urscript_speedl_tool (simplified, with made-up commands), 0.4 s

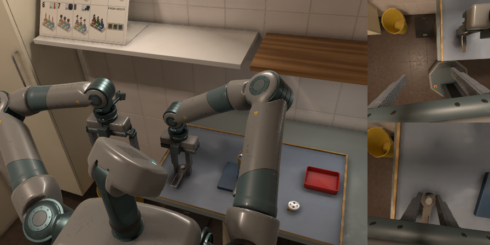R -81 938 897, 0 100 0, 92 0 -38, 41. L -286 790 831, 0 100 0, 96 0 -29, 128. Camera 965, -5 62 78, 100 8 0

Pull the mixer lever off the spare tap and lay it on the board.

right: speedl(in_tool([0.000, -0.001, 0.002, 0.00, 0.00, 0.00]), a=5)
right: rq_move(147)
left: speedl(in_tool([0.000, 0.000, 0.000, 0.00, 0.00, 0.00]), a=5)
left: rq_move(0)
